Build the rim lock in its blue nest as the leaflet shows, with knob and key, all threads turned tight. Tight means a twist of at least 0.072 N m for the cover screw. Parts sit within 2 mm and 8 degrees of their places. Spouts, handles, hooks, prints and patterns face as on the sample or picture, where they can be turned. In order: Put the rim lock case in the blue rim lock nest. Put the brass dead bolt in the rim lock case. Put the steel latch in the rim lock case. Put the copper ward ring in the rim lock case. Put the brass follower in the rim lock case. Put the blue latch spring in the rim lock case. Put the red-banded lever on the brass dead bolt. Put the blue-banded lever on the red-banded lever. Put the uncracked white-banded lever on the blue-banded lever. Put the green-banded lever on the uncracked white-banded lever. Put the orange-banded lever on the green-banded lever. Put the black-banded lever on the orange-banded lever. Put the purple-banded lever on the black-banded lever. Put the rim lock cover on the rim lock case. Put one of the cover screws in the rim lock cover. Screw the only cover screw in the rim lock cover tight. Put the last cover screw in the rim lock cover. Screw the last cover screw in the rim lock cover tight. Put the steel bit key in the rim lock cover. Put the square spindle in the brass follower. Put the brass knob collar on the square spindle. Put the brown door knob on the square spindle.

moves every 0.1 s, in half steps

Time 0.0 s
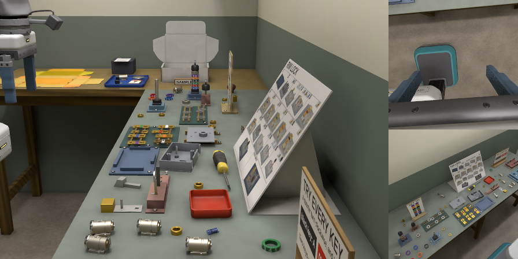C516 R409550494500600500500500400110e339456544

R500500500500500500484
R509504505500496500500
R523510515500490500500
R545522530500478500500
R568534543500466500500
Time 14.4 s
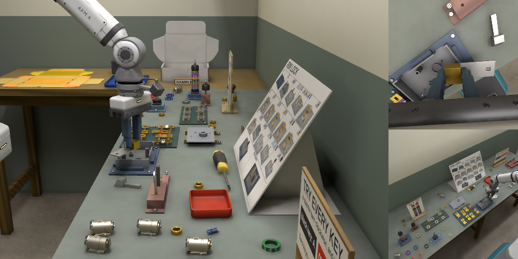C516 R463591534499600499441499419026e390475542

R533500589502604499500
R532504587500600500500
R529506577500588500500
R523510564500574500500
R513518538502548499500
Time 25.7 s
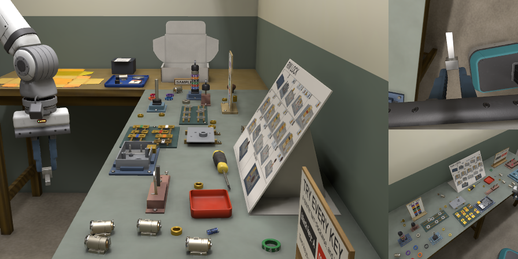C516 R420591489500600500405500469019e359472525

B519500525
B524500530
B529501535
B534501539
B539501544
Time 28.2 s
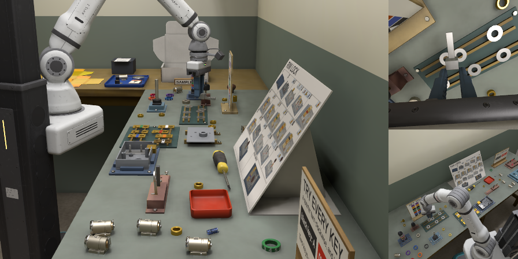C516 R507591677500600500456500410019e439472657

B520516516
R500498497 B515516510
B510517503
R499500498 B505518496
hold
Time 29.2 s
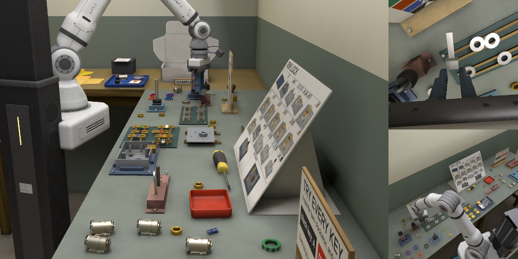C516 R507591691500600500459500409019e440471669

R483498431500536500500
R476498401500550500500
R471498385500558500500
R471500382498560501500
R470498377498562501500
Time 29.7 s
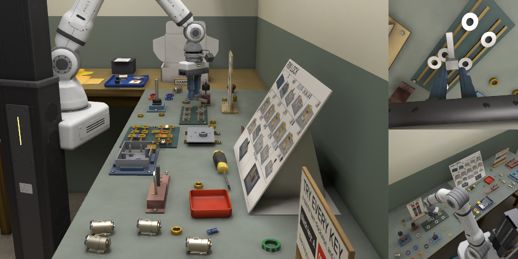C516 R502591669500600501428500431019e435467657

R470498375498564501500
R470500375498564501500
R470500375498564501500
R470498375497564500500
R470498375496562501500
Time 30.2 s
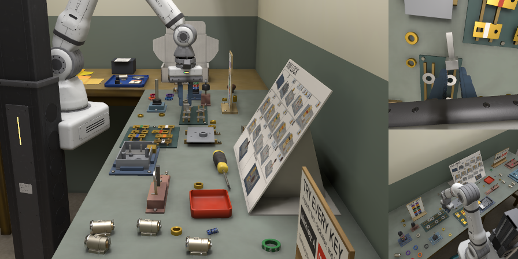C516 R494591633500600501401500488019e430465643

R470500375497562503500
R472500376498564501500
R470498375497564500500
R470498375497564500500
R472500373498564501500
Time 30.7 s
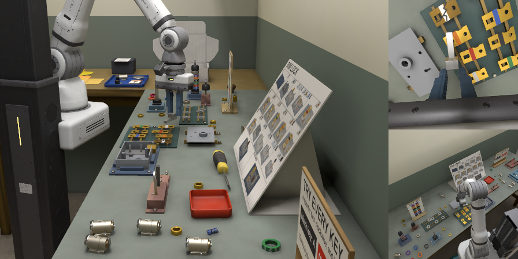C516 R486591600499600500411499545019e428466630

R472500373498564501500
R473498375497562503500
R472498376497562503500
R472500373496564501500
R472500373497564500500
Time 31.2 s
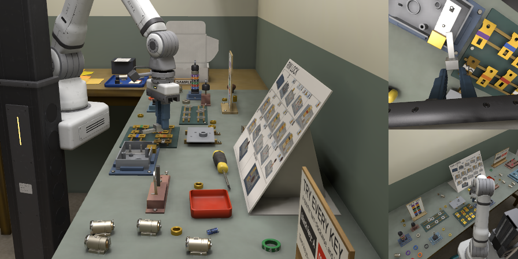C516 R478591567498600500450499587019e428471615

R470500375497562500500
R471502379498560501500
R475508394498554501500
R482514414497544500500
R490520449496526501500
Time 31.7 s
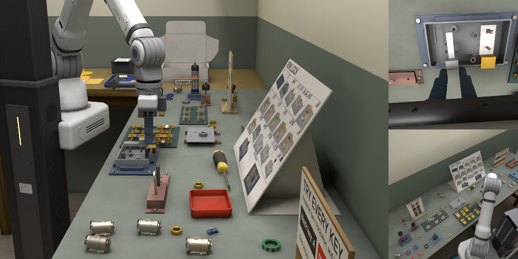C516 R472592538498600500499500600019e427479598

R495522475498512501500
R499516493
hold
hold
R501498502
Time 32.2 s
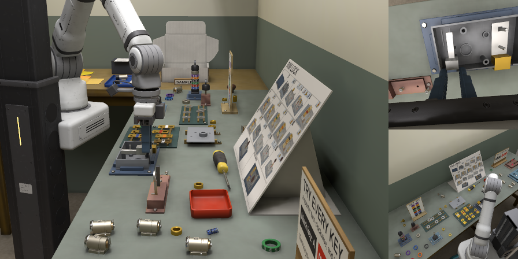C516 R471596534498600500505500600019e428482596

hold
hold
R509500498499498498500
R516500495500496497500
R521500494500496497500
R521502494499496496500
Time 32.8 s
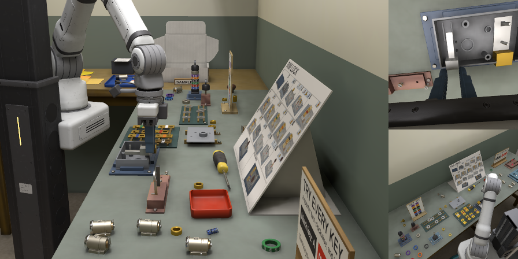C516 R474596533499600500502500600019e429483595

R513506497
R504512499
R500518500
R500522500
R500522500
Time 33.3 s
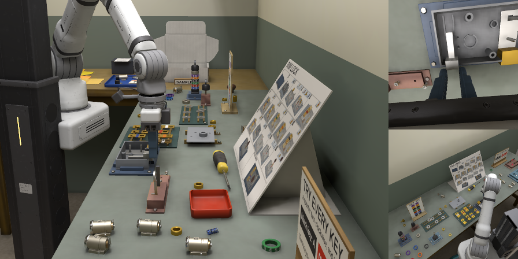C516 R476600533501600499501501600019e431485593

R500522500
R500518500
R501512502
hold
R500502503
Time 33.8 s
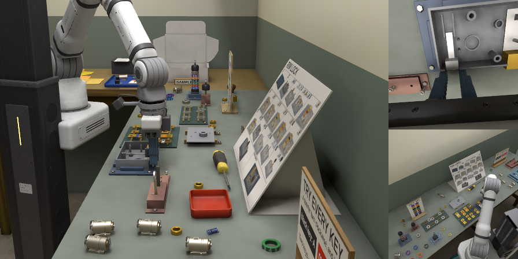C516 R476604533501600499501501600019e432487592

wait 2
R498500501
R498500501501500502510
R497500500500500500504
hold
R500500500
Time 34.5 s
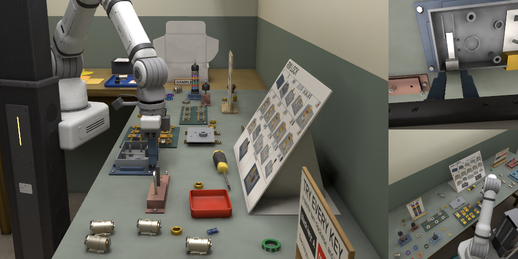C516 R475604533501600499501501600023e432487592

hold
hold
R500498500
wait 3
R500482500
R504462505500498500500
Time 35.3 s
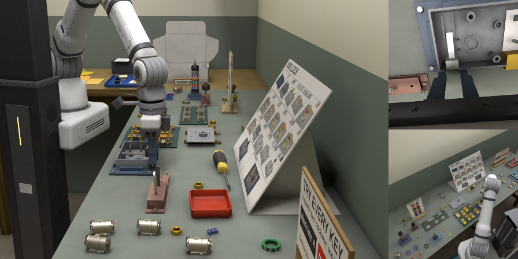C516 R475602533501600499501501600023e431486593

R524452527500490500500
R549454551501478502507
R572468573501470502500
R585484586500464500500
R591496593500462500500
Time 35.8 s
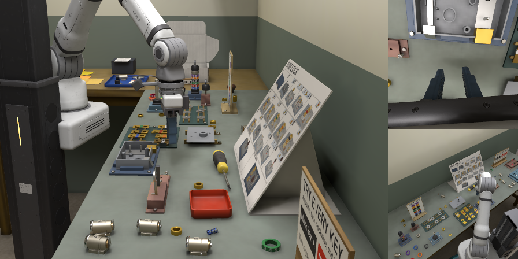C516 R487593545500600499484501599030e435481603

R593498595500462500500
R591498593500462500500
R591500593502460499500
R591500593502460499500
R591500593500462500500
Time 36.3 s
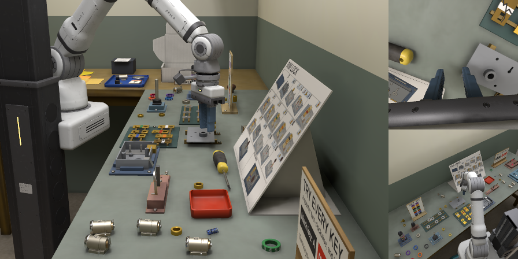C516 R511593570500600499450501587030e447483614

R591498593500462500500
R593500595500462500500
R591500593502462499500
R591500593502462499500
R592500591500462500500
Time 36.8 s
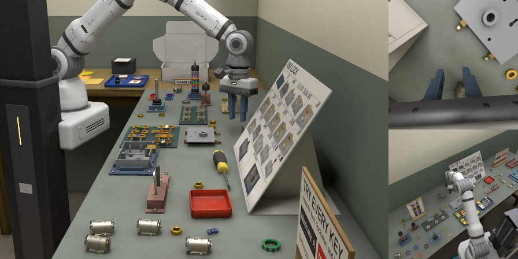C516 R538592598500600499421501561030e460490625

R589502590500462500500
R578506581502466499500
R564508566502474499500
R544514544500482500500
R526516525500490500500
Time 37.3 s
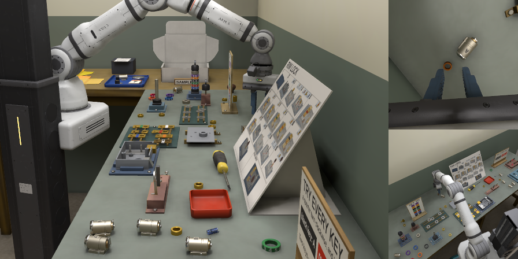C516 R556594617500600499407500538030e471501634

R510510510
R503502503502498499500
hold
hold
R506516495
